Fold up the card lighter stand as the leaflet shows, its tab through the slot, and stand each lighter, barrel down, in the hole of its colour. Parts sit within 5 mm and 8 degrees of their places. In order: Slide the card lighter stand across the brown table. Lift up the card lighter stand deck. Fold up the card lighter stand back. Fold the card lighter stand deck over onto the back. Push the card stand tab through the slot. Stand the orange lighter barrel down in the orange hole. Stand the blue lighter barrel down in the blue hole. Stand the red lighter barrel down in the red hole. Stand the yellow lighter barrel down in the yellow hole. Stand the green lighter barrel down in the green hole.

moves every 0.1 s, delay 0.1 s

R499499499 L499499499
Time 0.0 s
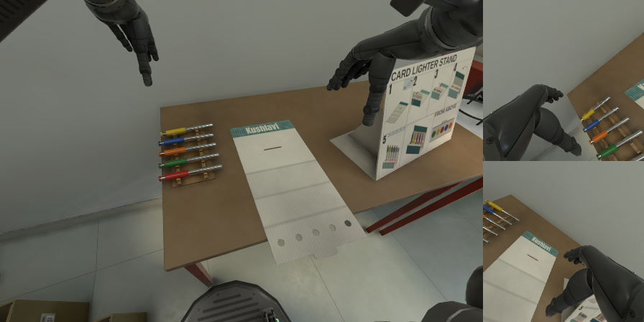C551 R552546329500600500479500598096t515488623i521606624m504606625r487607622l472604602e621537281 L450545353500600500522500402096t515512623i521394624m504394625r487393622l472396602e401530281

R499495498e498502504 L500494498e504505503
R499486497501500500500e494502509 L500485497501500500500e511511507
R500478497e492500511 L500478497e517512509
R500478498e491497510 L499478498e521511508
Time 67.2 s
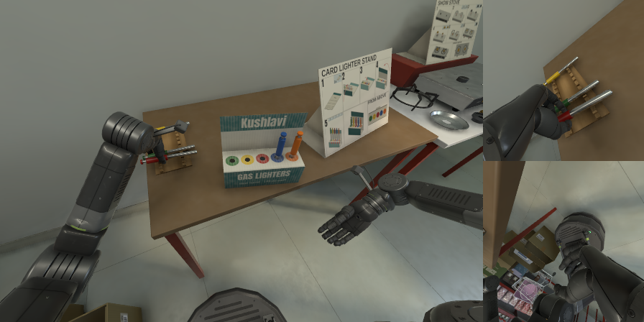C548 R562626301413492451490599502030t515525625i521569626m504569625r487569621l473572609e630559264 L437604350498600507533507406006t515469624i516440625m507456568r490460560l479460555e412603269

L521458488518517518500i502514495m500500497r500499497l500499498
L530463485519518520500e490494499
L537468483520518520500m500500497r500499498l500499498e493494500
L541471482520519520500
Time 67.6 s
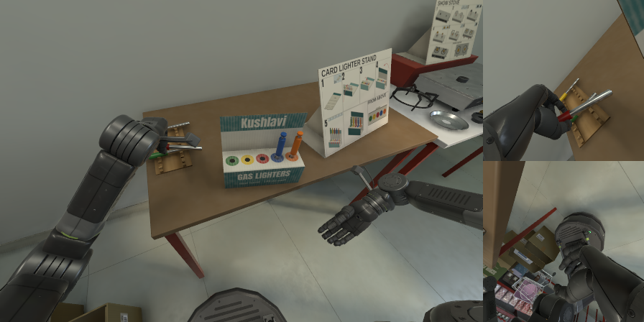C548 R562626301413492451490599502030t515525625i521569626m504569625r487569621l473572609e630559264 L447589347478592534506536407006t515469624i516440625m507456565r490459558l478459552e408601270

L544475480520519520500
L544476481520518520500m500499499r500499499l500499499
L545477482520518520500
L546478485520518521500
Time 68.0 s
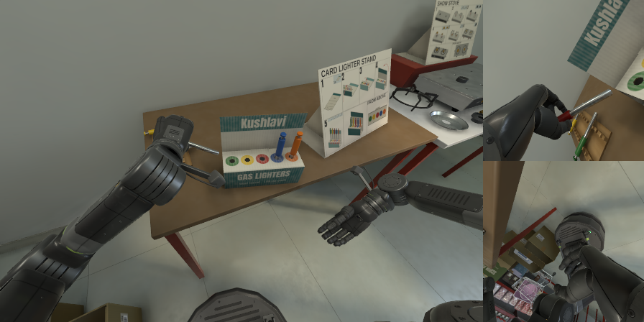C548 R562626301413492451490599502030t515525625i521569626m504569625r487569621l473572609e630559264 L466578340467568566467557425006t515469624i516440625m507455563r490458556l478458551e408600271

L548480488519518521500r499498499e506490513
L550481491519518521500e507487515
L551483495519518521500e508486516
L552485499520518521500e510485515
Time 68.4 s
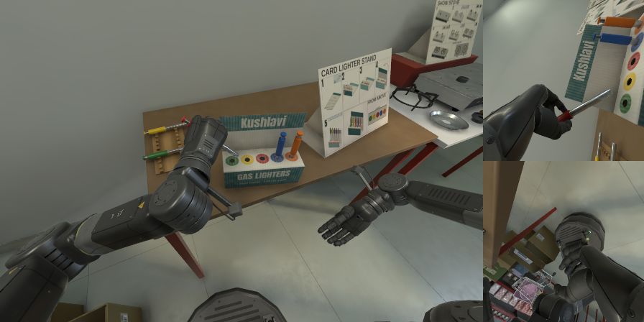C548 R562626301413492451490599502030t515525625i521569626m504569625r487569621l473572609e630559264 L483571338469542585439559448006t515469624i516440625m507455563r490457556l478458551e411595276

L553488503519518521500e511484516
L550493506518517520500e510485515
L543501506515515517500e509488512
L530509505511511513500
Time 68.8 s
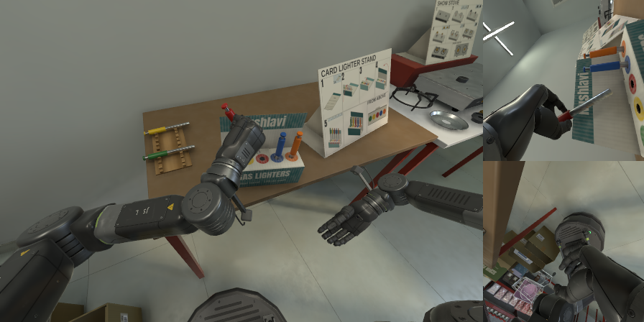C548 R562626301413492451490599501030t515525625i521569626m504569625r487569621l473572609e630559264 L503567340481514597416549476006t515469624i516440625m507455563r490457556l478458551e415590282

L518514503508509510500
L507513502505506506500
hold
L500501500501501500500
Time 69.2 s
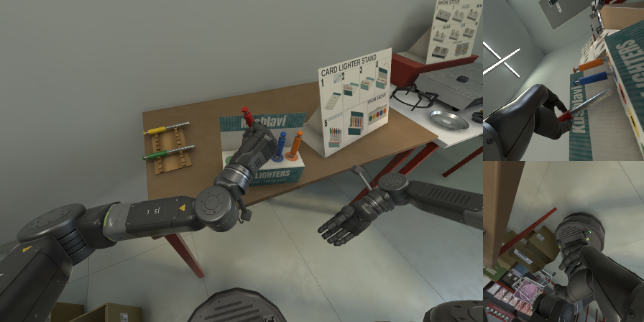C548 R562626301413492451490599502030t515525625i521569626m504569625r487569621l473572609e630559264 L508571341488505599410542487006t515469624i516440625m507455563r490457556l478458551e414590281

hold
hold
L496504499500500498500
L493509498500500496500
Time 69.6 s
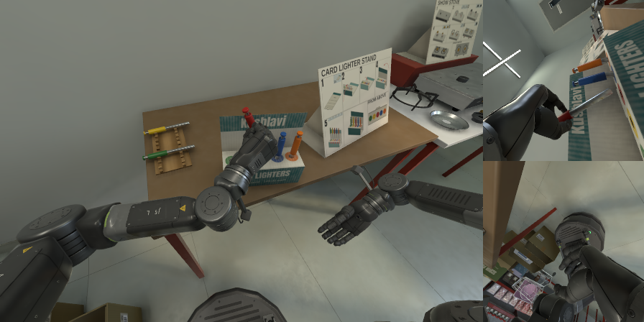C548 R562626301413492451490599502030t515525625i521569626m504569625r487569621l473572609e630559264 L508573341488505599411543488006t515469624i516440625m507455563r490457556l478458551e414591281

L490512498
L490510498
L496510499
L502511499
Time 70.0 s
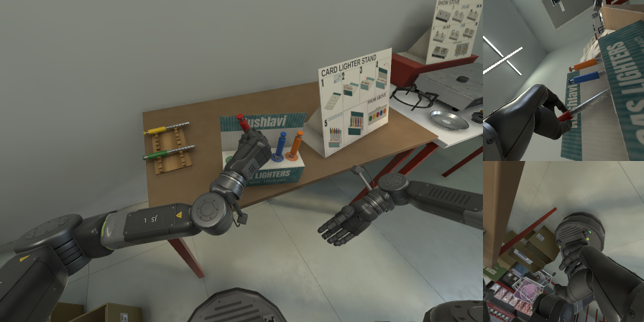C548 R562626301413492451490599502030t515525625i521569626m504569625r487569621l473572609e630559264 L506577341489505599412545488006t515469624i516440625m507455563r490457556l478458551e412594277

L504508500
hold
hold
Lt503486496
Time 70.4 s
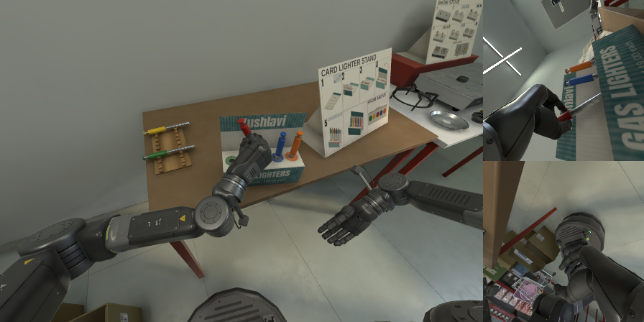C548 R562626301413492451490599502030t515525625i521569626m504569625r487569621l473572609e630559264 L506579341489505599412545488006t515469624i516440625m507455563r490457556l478458551e413596277

hold
L502500499500500502500
L507503500500500506500e505492508
L512506501499500511500
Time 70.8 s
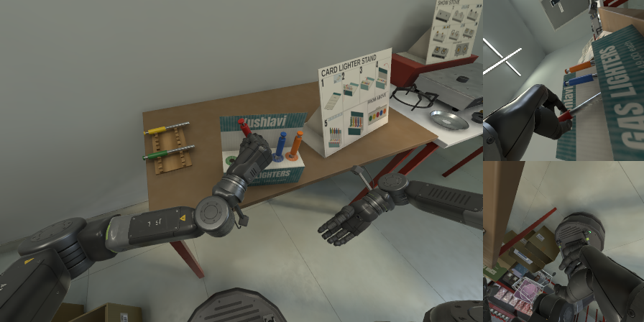C548 R562626301413492451490599502030t515525625i521569626m504569625r487569621l473572609e630559264 L508580342488504599410541488006t515469624i516440625m507455563r490457556l478458551e414595278

L516509501498500515500
L516512501497500518500
L515514500497501519500
L512515501498501519500
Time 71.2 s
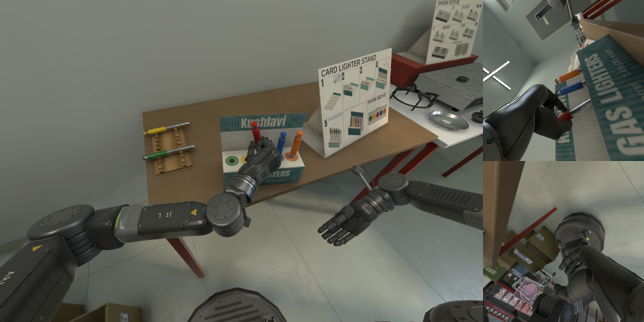C548 R562626301413492451490599502030t515525625i521569626m504569625r487569621l473572609e630559264 L513584342488505599403521487006t516469624i516440625m507455563r490457556l478458551e418589283

L510517501498500516500e511486511
L506518500498500511500
L504519499499500507500
L501515499
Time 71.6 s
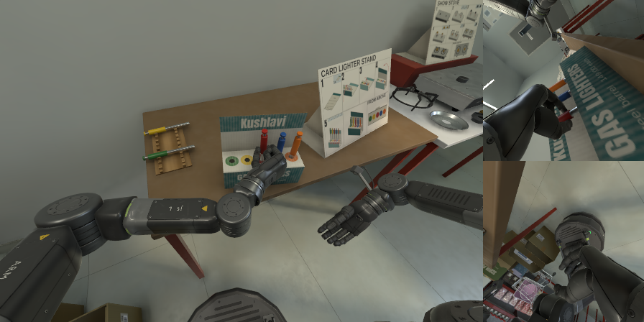C548 R562626301413492451490599502030t515525625i521569626m504569625r487569621l473572609e630559264 L517592343487504599401504487006t516469624i516440625m507455563r490457556l478458551e421587286

L500508499
hold
L499500499499500500500
hold
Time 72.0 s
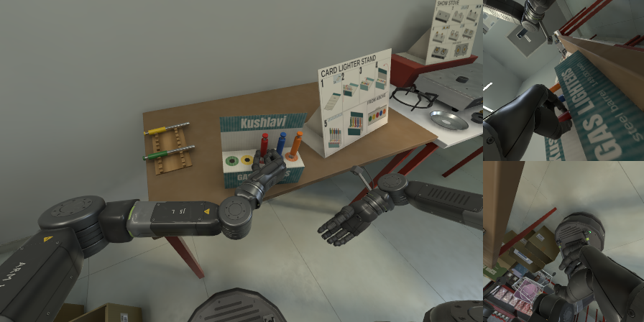C548 R562626301413492451490599502030t515525625i521569626m504569625r487569621l473572609e630559264 L517593343487505599401503487006t515469624i516440625m507455563r490457556l478458551e421588285

hold
Lt502489497i501510497
Lt501496499i501503499
Lt500501500i500499500
L499500499t500501500i500499500
Lt501502500i500499500
Lt501502500i500498500
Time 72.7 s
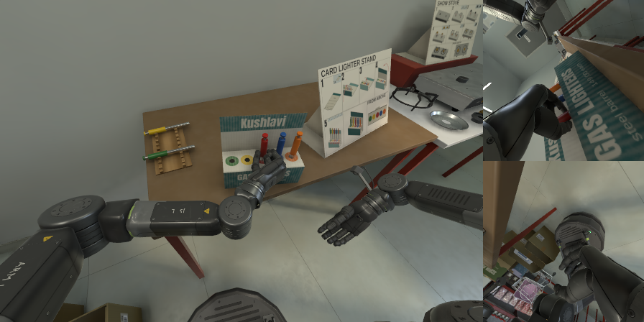C548 R562626301413492451490599502030t515525625i521569626m504569625r487569621l473572609e630559264 L517594343487505599401503487009t515471624i516438626m507455563r490457556l478458551e421588285

Lt501505500i500494500m500500502r500501501l500501501
Lt500505500i500493500m500499504r500501502
Li499494500m500500505r500502506l501502505
Lm500502508r500501504l501501503
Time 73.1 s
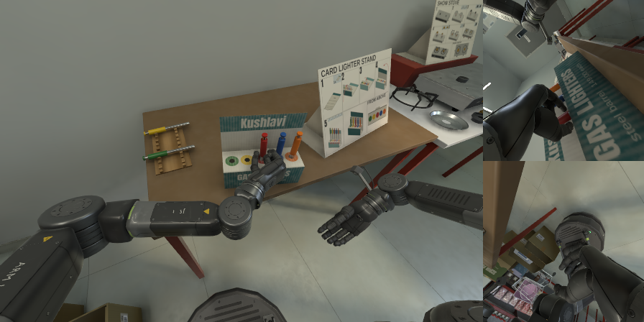C548 R562626301413492451490599502030t515525625i521569626m504569625r487569621l473572609e630559264 L517594343487505599401503487018t515476624i516431626m507454567r490458558l478460553e421588285

Lr501503504l501501506
Lr500501505
L499499498m499500502
L500499493r500499503l500500502
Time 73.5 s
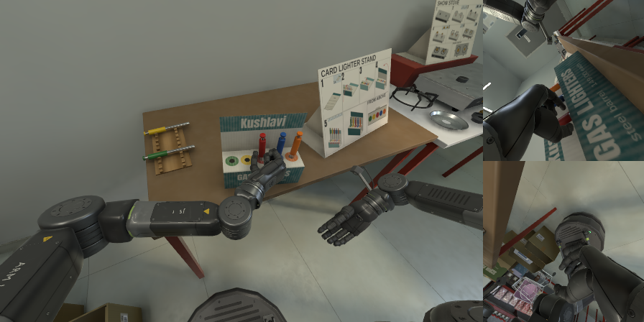C548 R562626301413492451490599502030t515525625i521569626m504569625r487569621l473572609e630559264 L517594343487505599401503487018t515476624i515430626m507457573r490460564l479461558e421588285

L501498486
L502497477m500500501
L502494470e505504499
L499487464500498498500e505504499
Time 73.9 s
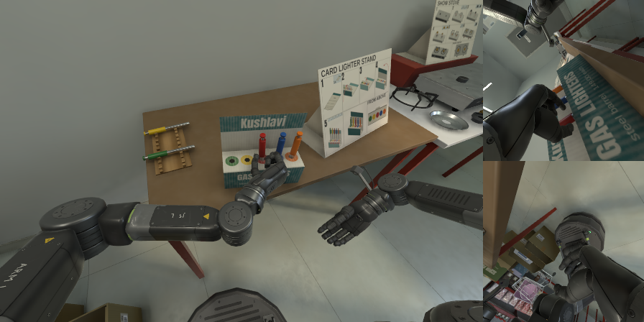C548 R562626301413492451490599502030t515525625i521569626m504569625r487569621l473572609e630559264 L517593337487505599401503487018t515477624i515430626m506457574r490460566l478461560e421589284

L491481464498496495500e503506498
L469483479494491488500e487510490
L445490500490486482500e469511482
L430495517488483478500e459509477
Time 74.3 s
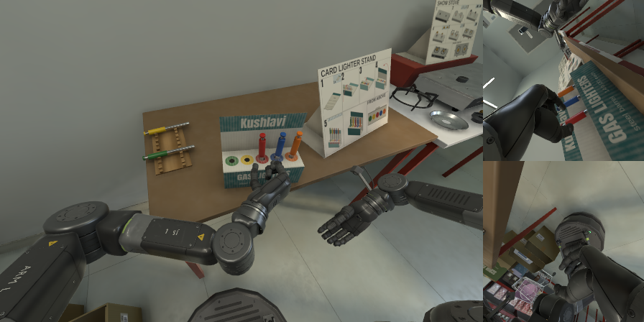C548 R562626301413492451490599502030t515525625i521569626m504569625r487569621l473572609e630559264 L507588327478514597404515476018t515477624i515430626m506457574r490460566l478461560e416592281

L428498522486482477500e459506475
L432499526485482476500e463502477
L436498529485483477500e469497481
L440498535484483477500e475494486
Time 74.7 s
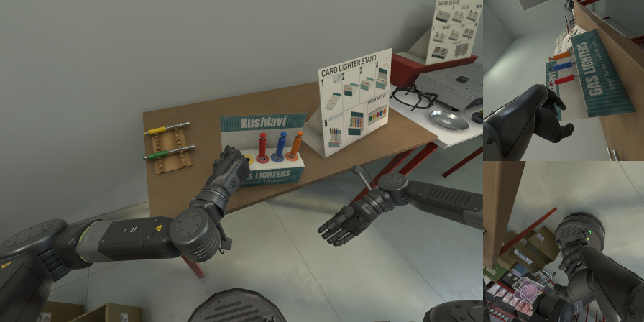C548 R562626301413492451490599502030t515525625i521569626m504569625r487569621l473572609e630559264 L484588335467537587418534454018t515477624i515430626m506457574r490460566l478461560e402593272

L445497541484483477500e482491493
L451496548483482477500
L458496552483482478500
L467494557484482478500
